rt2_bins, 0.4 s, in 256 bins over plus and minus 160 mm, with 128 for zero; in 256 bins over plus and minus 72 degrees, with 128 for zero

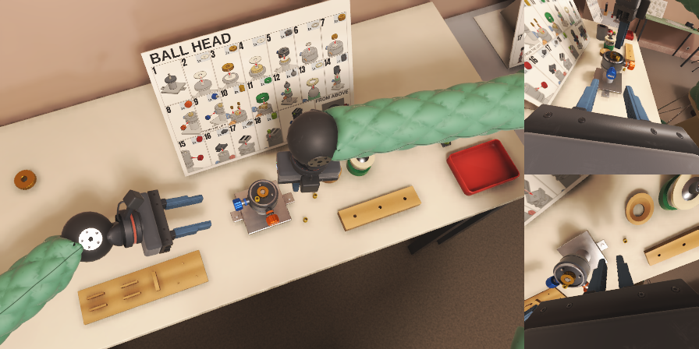R 583 -65 101, 0 0 -100, -19 -98 0, 18. L 577 148 108, 8 -94 -34, -100 -8 0, 45. Camera 295 99 950, 36 -10 -93, -26 -97 0

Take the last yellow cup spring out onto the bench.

0 123 192 148 127 128 64 213 128 128 128 128 128 128 150
